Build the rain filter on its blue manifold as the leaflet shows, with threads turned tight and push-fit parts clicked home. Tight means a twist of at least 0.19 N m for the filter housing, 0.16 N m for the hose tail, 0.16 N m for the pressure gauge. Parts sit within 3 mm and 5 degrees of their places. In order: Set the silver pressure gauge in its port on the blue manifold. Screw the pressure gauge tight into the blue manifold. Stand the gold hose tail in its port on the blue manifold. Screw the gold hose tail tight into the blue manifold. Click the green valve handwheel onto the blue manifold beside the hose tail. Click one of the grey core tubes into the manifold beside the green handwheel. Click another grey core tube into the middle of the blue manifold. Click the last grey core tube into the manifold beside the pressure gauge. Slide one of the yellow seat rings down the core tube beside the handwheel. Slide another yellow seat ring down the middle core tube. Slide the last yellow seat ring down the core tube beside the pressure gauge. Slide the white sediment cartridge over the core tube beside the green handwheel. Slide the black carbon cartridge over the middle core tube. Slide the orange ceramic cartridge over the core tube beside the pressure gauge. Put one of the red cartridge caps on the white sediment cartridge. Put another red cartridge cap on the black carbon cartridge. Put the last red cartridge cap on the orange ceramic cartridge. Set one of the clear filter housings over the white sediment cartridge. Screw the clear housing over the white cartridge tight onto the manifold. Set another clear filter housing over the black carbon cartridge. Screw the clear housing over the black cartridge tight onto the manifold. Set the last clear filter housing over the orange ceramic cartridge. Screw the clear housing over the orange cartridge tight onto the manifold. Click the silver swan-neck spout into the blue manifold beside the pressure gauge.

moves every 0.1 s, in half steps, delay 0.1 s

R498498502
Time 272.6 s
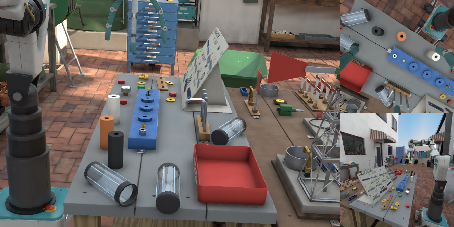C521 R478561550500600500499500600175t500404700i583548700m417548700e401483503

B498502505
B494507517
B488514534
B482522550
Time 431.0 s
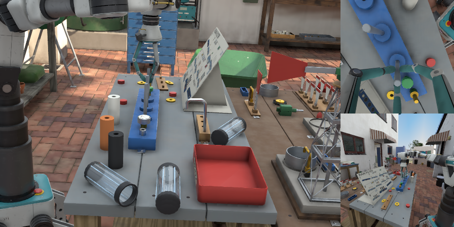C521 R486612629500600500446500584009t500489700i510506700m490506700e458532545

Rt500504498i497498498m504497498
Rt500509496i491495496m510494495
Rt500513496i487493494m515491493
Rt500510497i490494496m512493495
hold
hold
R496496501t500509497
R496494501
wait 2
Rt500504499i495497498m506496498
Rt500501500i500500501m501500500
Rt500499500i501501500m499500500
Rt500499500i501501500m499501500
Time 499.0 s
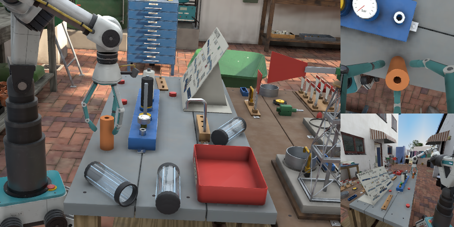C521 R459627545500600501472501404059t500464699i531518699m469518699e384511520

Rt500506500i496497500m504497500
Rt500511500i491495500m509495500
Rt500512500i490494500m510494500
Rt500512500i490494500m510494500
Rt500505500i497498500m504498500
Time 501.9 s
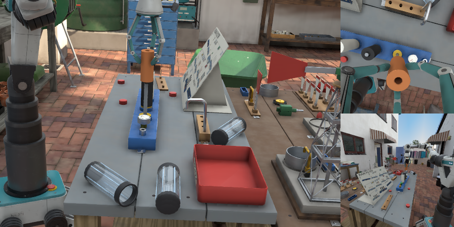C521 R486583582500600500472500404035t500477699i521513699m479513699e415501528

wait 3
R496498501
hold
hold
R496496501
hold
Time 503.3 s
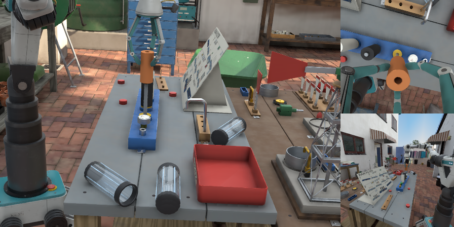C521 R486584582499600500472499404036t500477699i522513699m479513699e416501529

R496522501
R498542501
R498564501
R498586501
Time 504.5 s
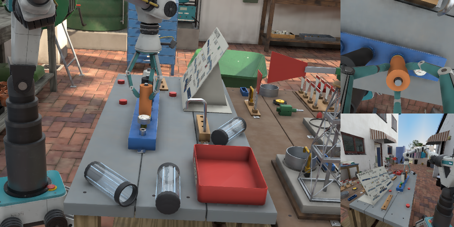C521 R486613582499600499472498404035t500477699i521513699m479513699e424511526

hold
Rt500508498i487492496m514492495
Rt500503500i496497499m505497499
Rt500499500i501500500m499500500
Rt500499500i501501500m499501500
Rt500498500i501501500m499501500
R498498501t500498500i502501500m498501500
Rt500494500i505503500m495503500
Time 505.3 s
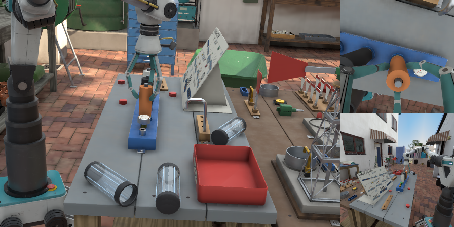C521 R486613582499600499472498404041t500475699i524515699m476514699e424511526

Rt500493500i506503500
Rt500494500i504501500m496502500
hold
R498494501
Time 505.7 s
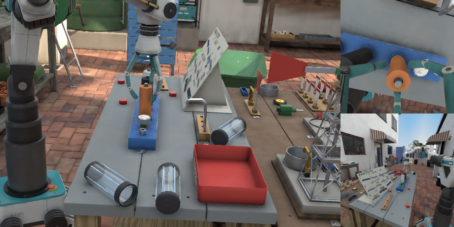C521 R486613582499600499472499404053t500467699i529517699m471517700e424511526

R498476501
R498452501
R497416503
R496392509
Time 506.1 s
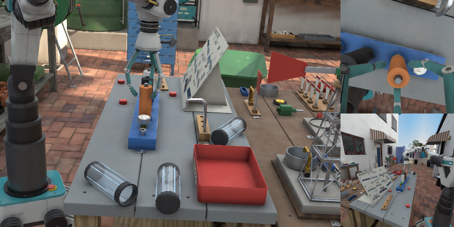C521 R486607582499600499472498404053t500467699i529517699m471517700e422509527

R487386526
R479402548
R468440578e508464525
R458480601500500500500e528464534
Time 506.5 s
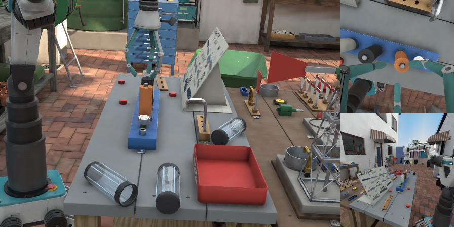C521 R484592588499600499472499404053t500467699i529517699m471517700e420502529

R451518618e547466543
R450540625e561466553
R449552627e571466563
R449554627502500499500e573462576
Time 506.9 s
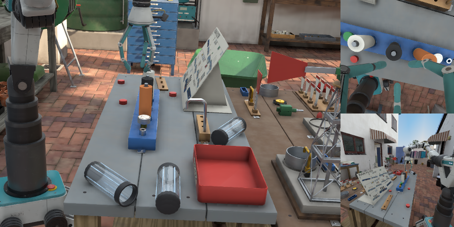C521 R476596606499600498472498404054t500467699i529517699m471517700e428495539

R447554627e576460590
R447556627e584472593
R448558625e599500589
R450566623e613528584
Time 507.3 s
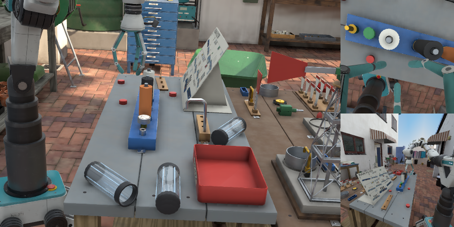C521 R469605626500600498472498404054t500467699i529517699m471517700e442488556

R455580612e620552580
R459594597504500499500e620576578
R469606573e613594560
R477610550e600608538
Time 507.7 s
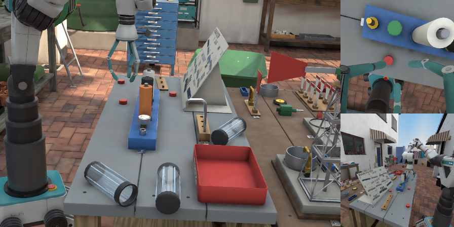C521 R462619643500600498472499404054t500467699i529517699m471517700e461497570

R487596528e576604517
R493576513e551580509
R495546505e527546499
R496522501
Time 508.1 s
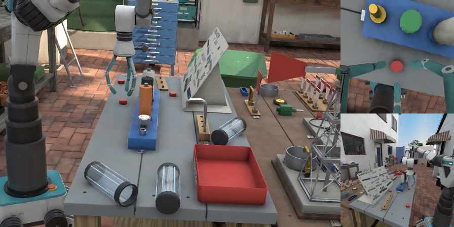C521 R461633646500600500472500404054t500467699i529517699m471517700e471510574

hold
hold
hold
R498514501t500502500i498499500m502498500
R497528503t500501500m503498500
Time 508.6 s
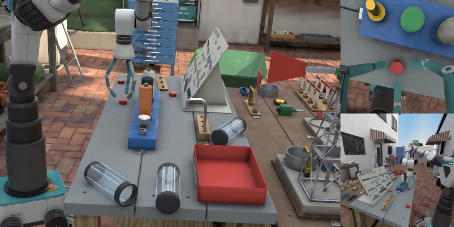C521 R461634646500600500472500404053t500467699i529517699m471517700e472511574

R497538503t500506499i492496499m509495498
R498534501t500502500i498499500m502499500
R498522501t500505499i495497499m506497499
Rt500499501i502501501m497502501
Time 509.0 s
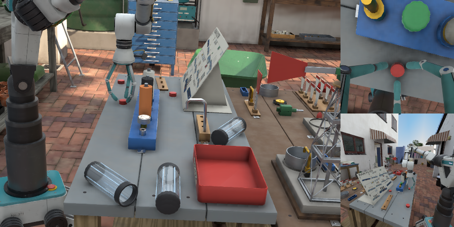C521 R461639646500600500472500404043t500471699i524514699m477513699e474513577

hold
hold
hold
Rt500503500i498498500m502499500
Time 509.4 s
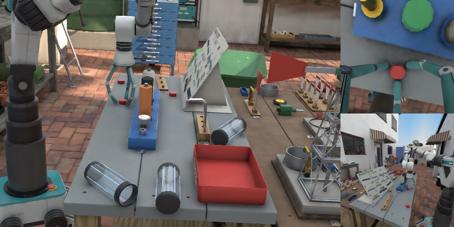C521 R461640646500600500472500404046t500471700i525515700m475515699e474513578

Rt500508500i493496500m507496500
Rt500512500i490494500m510494500
Rt500512500i489494500m510494500
Rt500503499i496498499m503498499
Rt500506497i491495496m509495496
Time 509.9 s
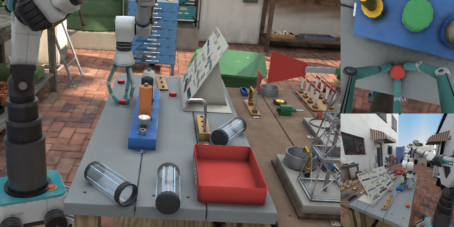C521 R461640646500600500472500404028t500481700i518511700m482511700e474513578

Rt500511495i485491493m516491493
Rt500513496i483490494m517491494
R498496501i484490494
R498482501
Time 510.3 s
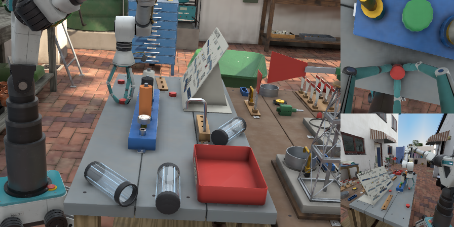C521 R461640646500600500472500404026t500481698i517510699m483510699e474513578

R498462501
R498430501
R498402500
R499380498e453468434
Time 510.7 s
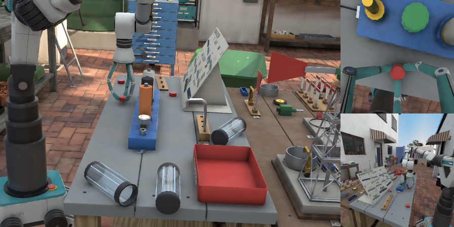C521 R461634646500600500472500404026t500481698i517510699m483510699e471509574

R503368495
R518366488
R535370478
R554382464
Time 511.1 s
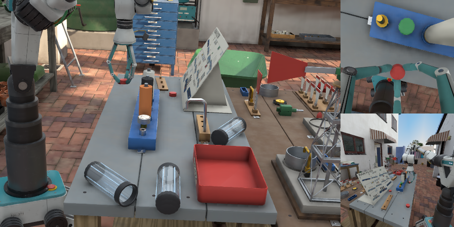C521 R463614645501600500472500404026t500481698i517510699m483510699e462504563

R570396452
R585408441500502502500e461530424
R590422438
R583444441
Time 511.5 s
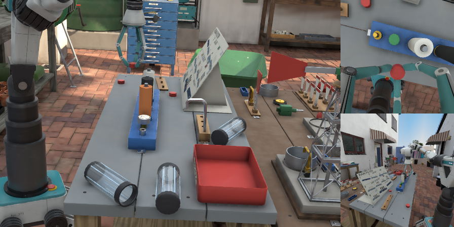C521 R474598637500600500471500404026t500481698i517510699m483510699e455507551

R570470452
R545498468
R525518484
R508522494
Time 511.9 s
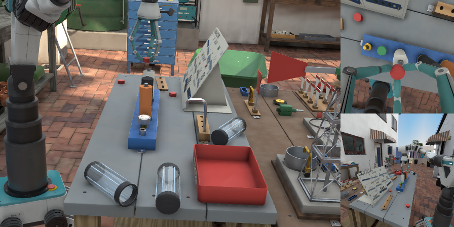C521 R485593630499600501471500404026t500481698i517510699m483510699e454510547

hold
hold
hold
hold
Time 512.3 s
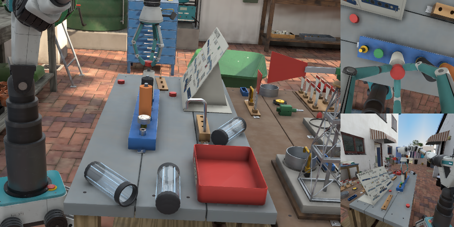C521 R486596629499600500471500404026t500481698i517510699m483510699e454510547

R497504503499500498500
R497508503499500496500
R497512503
R497512503
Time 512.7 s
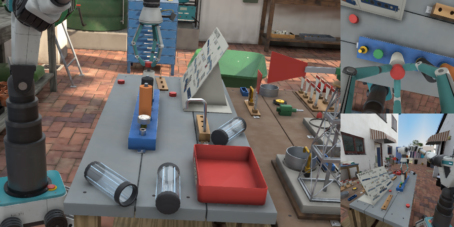C521 R486597629501600500471500404026t500481698i517510699m483510699e455510548

R498512501
R498514501
R498516501
R496516501
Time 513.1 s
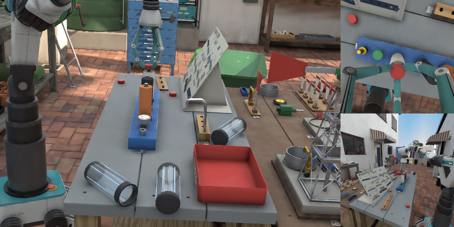C521 R486600630501600500471500404026t500481698i517510699m483510699e455511548

R496512501
hold
hold
hold
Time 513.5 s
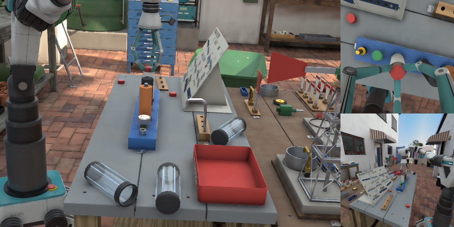C521 R486601630501600500471500404026t500481698i517510699m483510699e455511548

Rt500505498i491495497m508496497
Rt500501500i500500501m500500501
Rt500499500i501500500m499500500
Rt500499500i501501500m499501500
Rt500498500i502501500m498501500
R498498501t500497500i502501500m498501500
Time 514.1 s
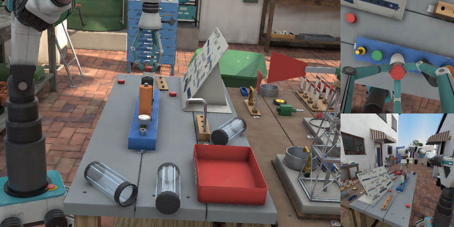C521 R486602629501600500471500404030t500479699i519511699m481511699e455511548

Rt500491500i507504500m493504500
Rt500486501i512507500m488507500
Rt500486501i512507500m488507500
hold
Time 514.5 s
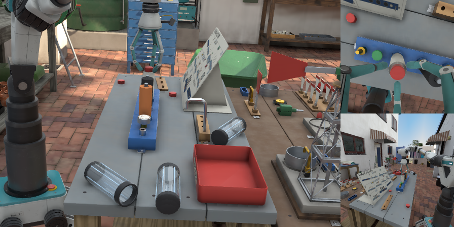C521 R486602629501600500471500404056t500465700i530517699m470517699e455511548

hold
hold
R498486501
R498466501
R498436501
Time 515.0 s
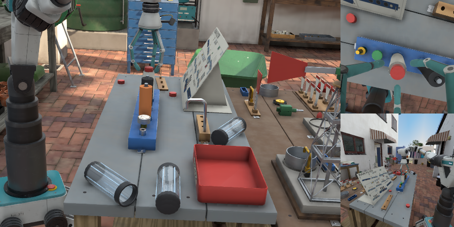C521 R486600629501600500471500404063t500462700i533519699m467519699e455511548

R498408501500500502500e484484492
R498398501e484484492
R498408501501498502500
R498434501
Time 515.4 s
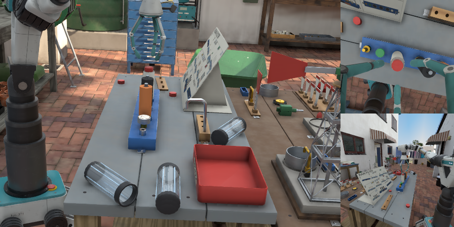C521 R486586630500600500471500404063t500462700i533519699m467519699e453508547

R498462501
R498482501500500500500
R498492501
hold
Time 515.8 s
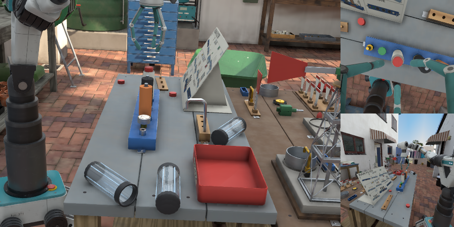C521 R486582630500600500472500404063t500462700i533519699m467519699e452506547

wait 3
R497496497
R498496491
R500494484e488508481
R500494475500498498500e483510477
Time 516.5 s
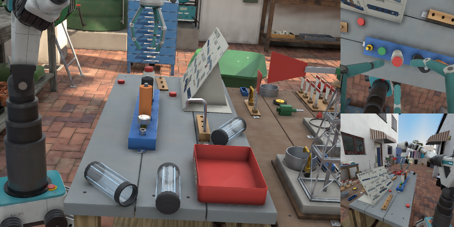C521 R486581629500600500471500404063t500462700i533519699m467519699e451507546

R502492469502498499500e477512469
R501490463e474518464
R501490457502498499500e471522460
R499492454502496499500e468524457
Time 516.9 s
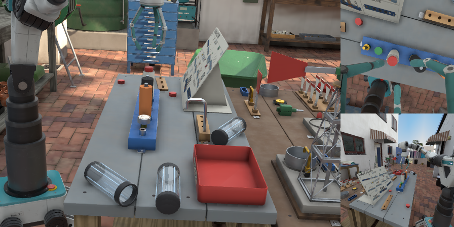C521 R487581624501600501472502404063t500462700i533519699m467519699e447508542

R498494450504494499500e464530454
R496494450506494500500e463536451
R495498447506492500500e461542449
R492500449508490500500e461548449
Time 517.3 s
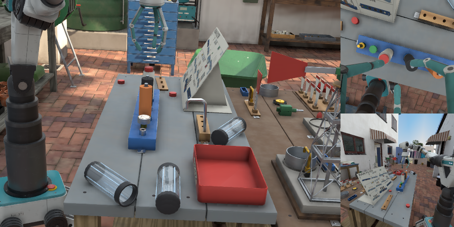C521 R487580616501600504475504403063t500462700i533519699m467519699e442513535

R490504450508488500500e463556449
R487508455510486501500e467564452
R486512459510482502500e472572456
R483516469512478503500e475576459
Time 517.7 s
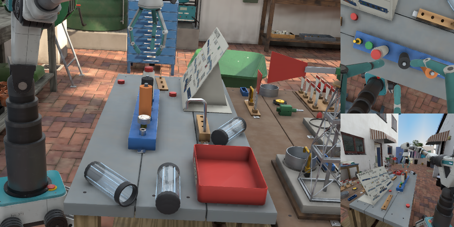C521 R486581608500600510481510402063t500462700i533519699m467519699e436522527

R481520477514474503500e482584465
R481522487516472502500e487590470
R480526497516468502500e496596476
R481528510516466500500e504598484
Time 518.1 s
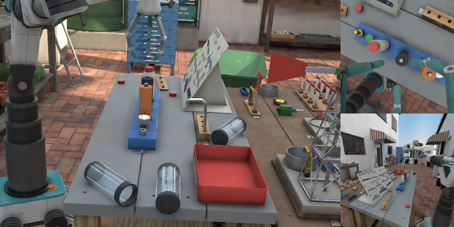C521 R483584604497598518495518402063t500462700i533519699m467519699e433534522

R484528523516466500500e516602494
R487526534518468501500e528600505
R493524546518470502500e538602514
R497522559517476504500e547596524
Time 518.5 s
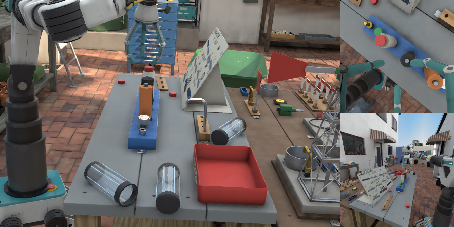C521 R480589608493596526512527405063t500462700i533519699m467519699e436549522

R505520571516484508500e562588541
R510516583514492510500e566572548
R512512592511500513500e569558555
R512506598509504515500e573544562
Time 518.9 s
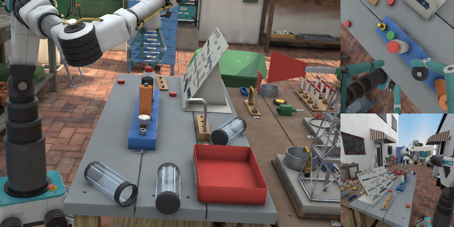C521 R481593619486593534519536409063t500462700i533519699m467519699e447563529

R513502604504508516500e577536571
R511498610500508515500e581518578
R509492612495510513500e582506585
R504488613491510510500e579494588
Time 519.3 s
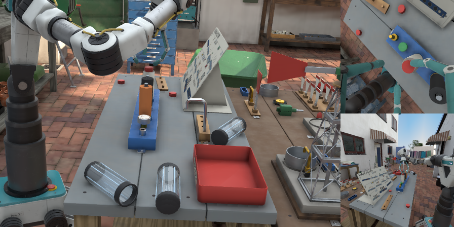C521 R483593635479591537513540409063t500462700i533519699m467519699e461568542

R503484610488512507500e574480589
R500482605484512504500e570470590
R499480601483512502500e563458586
R497478594482512499500e556450587
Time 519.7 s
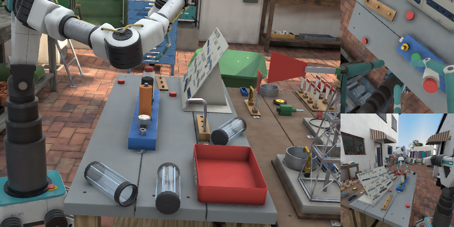C521 R484591652477592531505533406063t500462700i533519699m467519699e473564558

R496476588478512497500e550442587
R494476579477514494500e543436583
R496476571478514490500e534432577
R496476563478514488500e527430573
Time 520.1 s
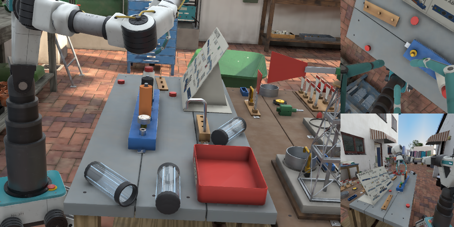C521 R484589665480595522499522402063t500462700i533519699m467519699e481554572

R498476555479514486500e521434565
R498478547481514487500e515436562
R500480541481514485500e509438552
R501480535483514485500e505438547
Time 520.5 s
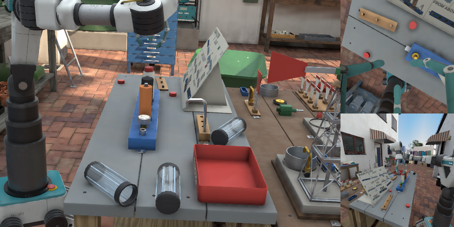C521 R484586673487599512493511401063t500462700i533519699m467519699e484543583

R501480529485512486500e502444542
R502482525487512486500e500454533
R501484519488510489500e499462529
R502488515492508490500e498470522
